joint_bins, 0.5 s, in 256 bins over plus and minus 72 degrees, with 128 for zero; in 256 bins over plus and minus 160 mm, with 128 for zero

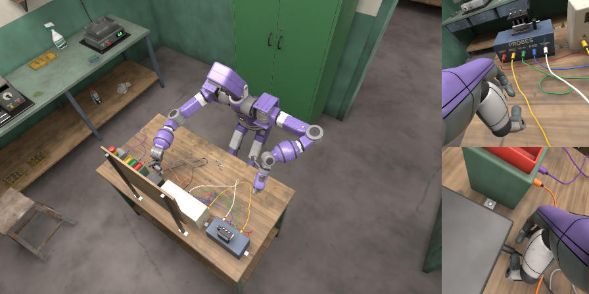R joints 95 27 -65 53 52 -91 118, 653 -245 867, 13 41 -90, -5 -91 -42, 11, tips 16 28 106, 18 65 107, 7 44 66, -10 41 59. L joints 113 97 -100 132 49 -54 79, 423 350 943, 10 -22 -97, -91 -42 0, 9, tips 17 -30 107, 18 -64 108, 6 -44 74, -10 -41 66. Torso joints 425. Base. Camera 1069 737 2427, -43 -40 -81, -60 80 -8

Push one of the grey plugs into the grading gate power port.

122 153 127 186 135 113 142 30 129 129 128 128 128 128 127 128 132 128 127 131 128 128 128 128 128 128 128 24 128 128 128 128 128 128 128 128 128 128 128 128 127 128 128 128
